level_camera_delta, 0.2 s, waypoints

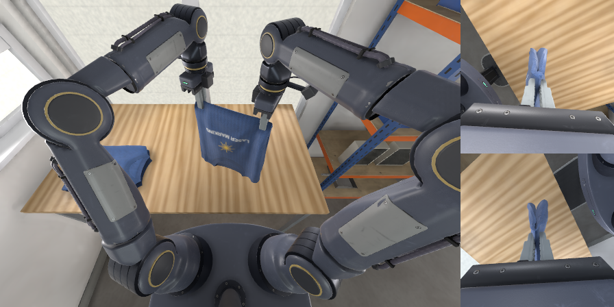R 105 354 363, 1 100 0, -45 0 -89, 8. L -98 355 467, 0 100 0, 46 0 89, 8. Base. Head 0 54. Camera 754, 0 81 58, 100 0 0

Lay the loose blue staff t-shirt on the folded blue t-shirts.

R506498513500486500498 L494497487500486500497 B499500500 E500500
